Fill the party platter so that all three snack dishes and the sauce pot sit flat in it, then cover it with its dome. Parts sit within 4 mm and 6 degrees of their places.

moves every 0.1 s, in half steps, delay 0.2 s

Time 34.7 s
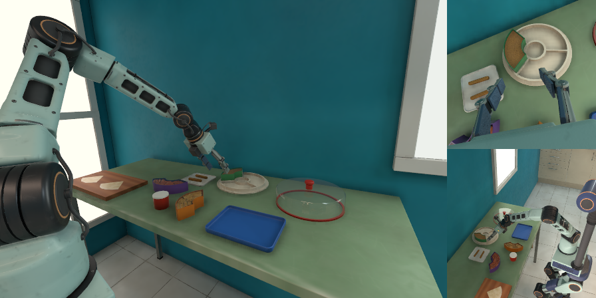C513 R490566453537581545577501436084e405466376

R436502405489512506500e431488440
R441502406492510507500e434490439
R445506413493508504500e441496441
R451510423493508504500e443504451
R467512450e455512477
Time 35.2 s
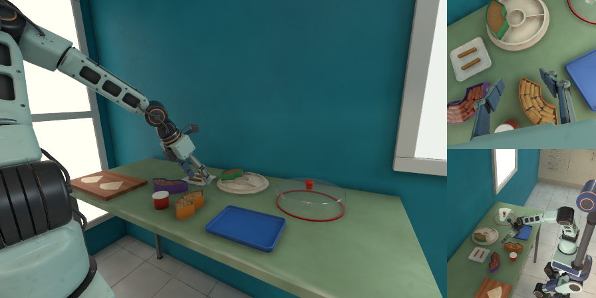C513 R474566428536586536571501429085e390460359

R483514474e472514496
R495510491e487510504
Re495504504
R500500500
hold
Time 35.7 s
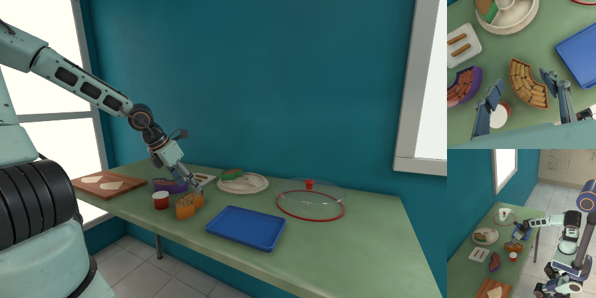C513 R467569418535587533569500427085e381461352

R500504500
R502516506
R504532511
R506542513
R507544508500500500493
R506536506
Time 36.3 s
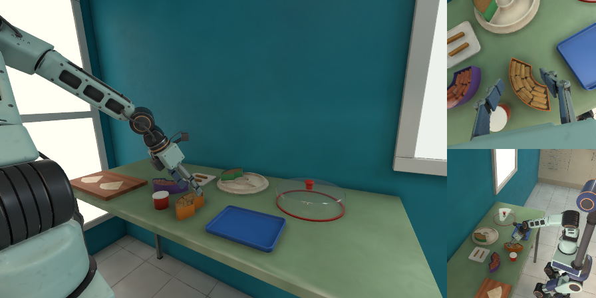C513 R468573419535588533569500427085e383461355

R506524505
hold
R500502500
hold
R500500500500500500479
